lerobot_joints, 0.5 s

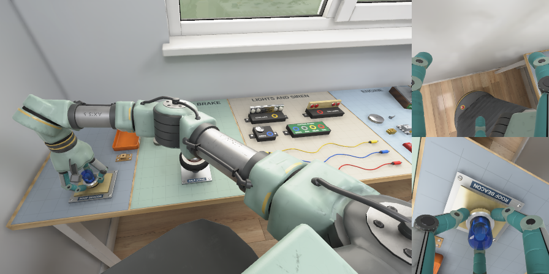R joints 81 -3 -79 62 -144 118 143, 552 68 38, -1 0 -100, 50 87 0, 38, tips 0 -27 147, 23 14 147, -25 13 147. L joints 153 0 20 133 -6 124 145, 45 385 410, 52 35 -78, 85 -17 49, 142, tips 0 82 147, 71 -41 147, -71 -41 147. Torso joints 246. Base. Head -33 44. Camera 94 -44 524, 61 -39 -69, -54 -84 0
{"right_j1.pos": 80.6, "right_j2.pos": -3.2, "right_j3.pos": -78.7, "right_j4.pos": 61.8, "right_j5.pos": -143.7, "right_j6.pos": 118.1, "right_j7.pos": 143.3, "right_grip.pos": 27, "right_thumb_x.pos": 0.0, "right_thumb_y.pos": -26.7, "right_thumb_z.pos": 146.8, "right_index_x.pos": 22.8, "right_index_y.pos": 13.6, "right_index_z.pos": 146.6, "right_middle_x.pos": -24.6, "right_middle_y.pos": 12.5, "right_middle_z.pos": 146.8, "left_j1.pos": 152.9, "left_j2.pos": 0.0, "left_j3.pos": 19.8, "left_j4.pos": 132.8, "left_j5.pos": -5.6, "left_j6.pos": 124.1, "left_j7.pos": 145.3, "left_grip.pos": 100, "left_thumb_x.pos": 0.0, "left_thumb_y.pos": 82.0, "left_thumb_z.pos": 146.6, "left_index_x.pos": 71.1, "left_index_y.pos": -41.0, "left_index_z.pos": 146.5, "left_middle_x.pos": -71.1, "left_middle_y.pos": -41.0, "left_middle_z.pos": 146.5, "t1.pos": 245.9, "forward.pos": 0.0, "left.pos": 0.0, "turn_left.pos": 0.0, "pan.pos": -32.9, "tilt.pos": 43.6}

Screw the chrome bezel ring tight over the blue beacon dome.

{"right_j1.pos": 84.5, "right_j2.pos": -2.6, "right_j3.pos": -86.5, "right_j4.pos": 61.8, "right_j5.pos": -132.4, "right_j6.pos": 110.5, "right_j7.pos": 95.5, "right_grip.pos": 35, "right_thumb_x.pos": 0.0, "right_thumb_y.pos": -33.3, "right_thumb_z.pos": 147.0, "right_index_x.pos": 27.0, "right_index_y.pos": 16.1, "right_index_z.pos": 146.7, "right_middle_x.pos": -28.9, "right_middle_y.pos": 15.6, "right_middle_z.pos": 147.0, "left_j1.pos": 152.9, "left_j2.pos": 0.0, "left_j3.pos": 19.8, "left_j4.pos": 132.8, "left_j5.pos": -5.6, "left_j6.pos": 124.1, "left_j7.pos": 145.3, "left_grip.pos": 100, "left_thumb_x.pos": 0.0, "left_thumb_y.pos": 82.0, "left_thumb_z.pos": 146.6, "left_index_x.pos": 71.1, "left_index_y.pos": -41.0, "left_index_z.pos": 146.5, "left_middle_x.pos": -71.1, "left_middle_y.pos": -41.1, "left_middle_z.pos": 146.5, "t1.pos": 245.9, "forward.pos": 0.0, "left.pos": 0.0, "turn_left.pos": 0.0, "pan.pos": -32.9, "tilt.pos": 43.6}
